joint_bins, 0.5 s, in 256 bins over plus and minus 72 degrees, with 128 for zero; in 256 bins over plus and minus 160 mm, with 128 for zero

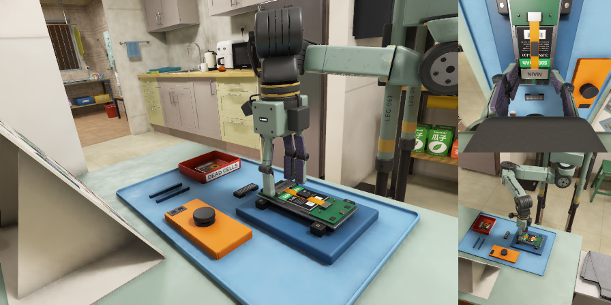R joints 78 96 -80 113 100 -97 -49, 645 -160 65, 0 0 -100, 100 -8 0, 60. Torso joints 599. Base. Camera 1028 107 290, -65 -68 -34, -70 71 -9

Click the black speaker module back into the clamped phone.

136 129 130 119 129 125 112 145 128 128 128 128
